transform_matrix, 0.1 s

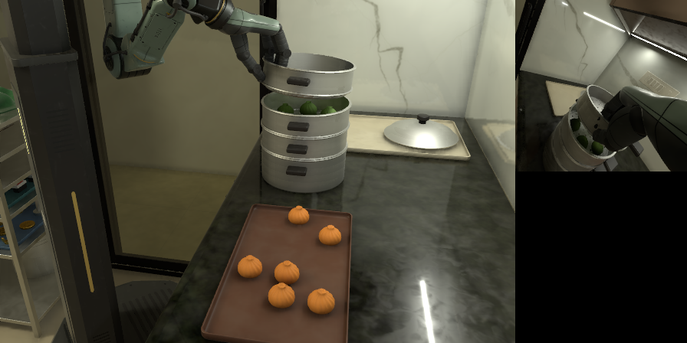R 291 -266 1078, 28 0 -96, 96 -3 28, 0, tips 20 47 148, 28 67 150, 5 64 149, -16 65 146. Base. Camera -247 -1131 1336, 46 77 -44, 86 -52 0
matrix: 0.031 0.959 0.281 0.291 1.000 -0.031 -0.004 -0.266 0.005 0.281 -0.960 1.078; gripper: 0.000; thumb: 0.020 0.047 0.148; index: 0.028 0.067 0.150; middle: 0.005 0.064 0.149; ring: -0.016 0.065 0.146
base: 0.000 0.000 0.000

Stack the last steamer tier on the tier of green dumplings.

matrix: 0.022 0.957 0.288 0.290 1.000 -0.021 -0.006 -0.267 0.000 0.288 -0.958 1.077; thumb: 0.021 0.073 0.137; index: 0.027 0.049 0.143; middle: 0.005 0.060 0.147; ring: -0.015 0.059 0.143
